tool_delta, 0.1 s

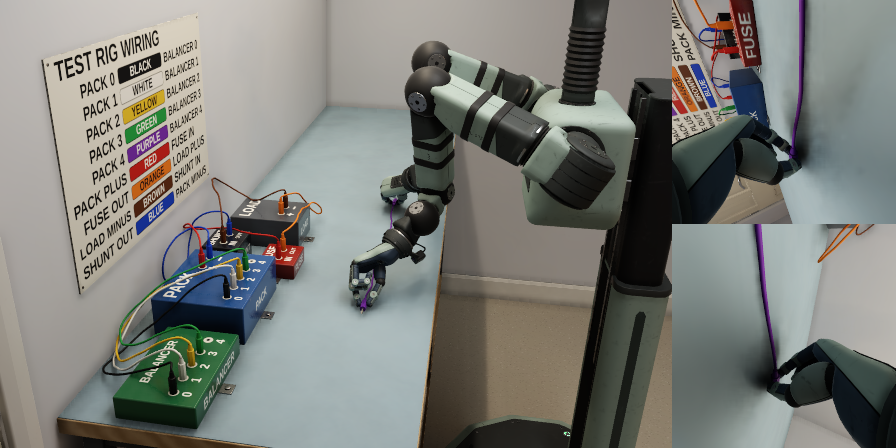R 159 665 1683, 15 71 69, -98 0 22, 0, tips 13 31 104, 13 50 105, 5 37 60, -8 34 54. L 59 665 1158, -12 71 -70, 99 0 -17, 1, tips 13 -30 104, 14 -49 106, 5 -37 60, -8 -34 53. Base. Camera 678, 0 40 92, 100 -1 0

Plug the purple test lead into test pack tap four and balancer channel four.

R480499476512502511499t501510497i502488496m500500497r500500498 L481500477489503488499t501490497i501513495m500500498r500500498 B500500500
